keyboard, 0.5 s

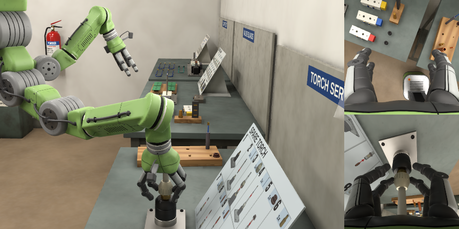R -17 474 964, 8 95 31, -98 1 22, 47, tips 18 -32 146, 18 32 147, -18 24 146, -18 -23 146. L -189 267 1747, 44 89 14, 30 0 -95, 126, tips 18 74 147, 18 -74 147, -18 -74 147, -18 74 147. Base. Camera 1363, 0 26 97, 100 -1 0

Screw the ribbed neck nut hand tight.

R> a11 w9 e45 x1
